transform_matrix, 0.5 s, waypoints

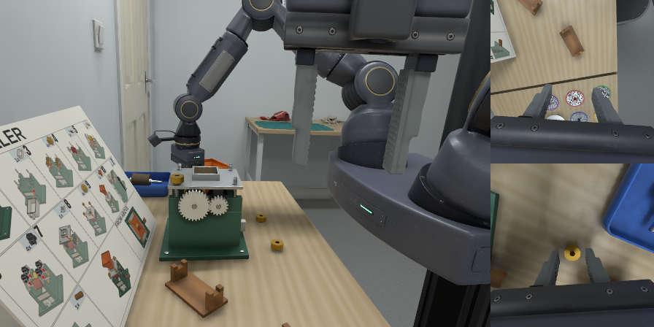R 507 -276 32, 0 0 -100, 45 -89 0, 38. L 374 330 293, 0 0 -100, -96 27 0, 60. Base. Camera 490 553 345, -16 -95 -27, -99 15 6
right matrix: 0.893 0.449 0.000 0.507 0.449 -0.893 0.002 -0.276 0.001 -0.002 -1.000 0.032; gripper: 0.038
left matrix: -0.271 -0.962 -0.003 0.374 -0.962 0.271 -0.001 0.330 0.002 0.003 -1.000 0.293; gripper: 0.060
base: 0.000 0.000 0.000

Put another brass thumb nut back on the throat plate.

right matrix: 0.893 0.450 0.001 0.507 0.450 -0.893 0.002 -0.276 0.002 -0.001 -1.000 0.016
left matrix: -0.271 -0.962 -0.003 0.374 -0.962 0.271 -0.001 0.331 0.002 0.003 -1.000 0.293
